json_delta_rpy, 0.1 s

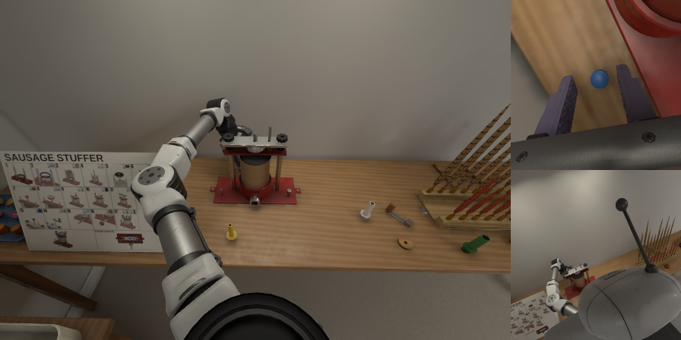R 870 65 57, -8 -30 -95, -96 26 0, 41. Base. Camera 252 1 615, 71 1 -70, 1 -100 0

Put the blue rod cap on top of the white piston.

{"arm": {"position": {"x": 0.2, "y": 0.2, "z": -0.9}}}
